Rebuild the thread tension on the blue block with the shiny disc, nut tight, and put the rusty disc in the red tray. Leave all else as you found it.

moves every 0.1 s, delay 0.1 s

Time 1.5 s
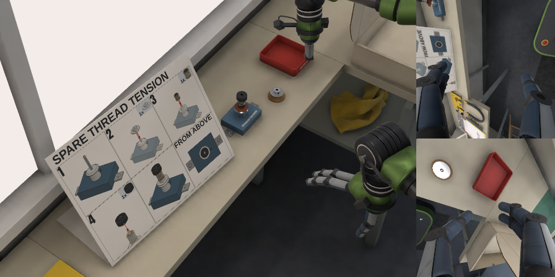C549 R554798590506589544499456590045t500468645i512531646m488531646e620721531 L560790457459585533564553444126t500575645i512426647m488426647e619728376

R501506476503532511500t500515496i500488498m500488498 L528500483502500502500
R501505474502533511500t500497501i500502501m500502501 L526499481
R502505472500533511500t500496502 L525498480502500501500
R501504469498533512500i500504502m500504502 L523498480502500501500
R501504467497532512500i500502501m500502501 L522497479
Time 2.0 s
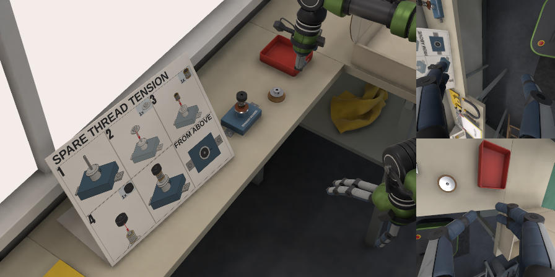C549 R554800581513589543542456579035t500474645i512526646m488526646e626727524 L569789451457583535563555445126t500575645i512426647m488426647e616720362

R501504465495532512500 L520497480502500501500
R500503464493531512500t500499500 L517497481
R499502463491531513500 L515497483
R498500462490530513500 L512497486501500500500
R498499460489530513500 L510497489
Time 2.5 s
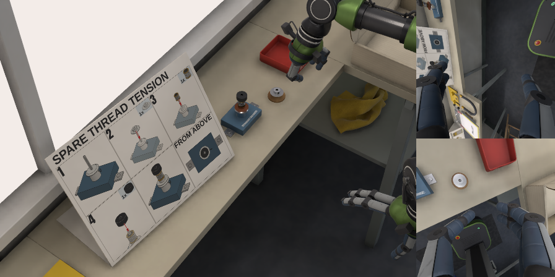C549 R553801568514594530577470556038t500472646i512527647m488527647e634732517 L575788444456582537562557446126t500575645i512426647m488426647e609713350

R497497459487529513500 L508498491501500500500
R496496459486528513500 L507499494
R496495461486526513500
R496494465487522511500
R497495472489517509500
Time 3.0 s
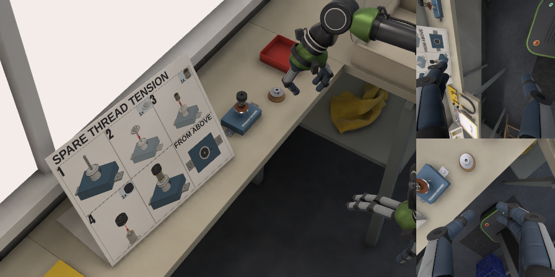C549 R551800552505599510596492526038t500472646i512527647m488527647e642736510 L577787441457582537562557447126t500575645i512426647m488426647e605709346

R498495481492511506500
hold
hold
R501500498
hold
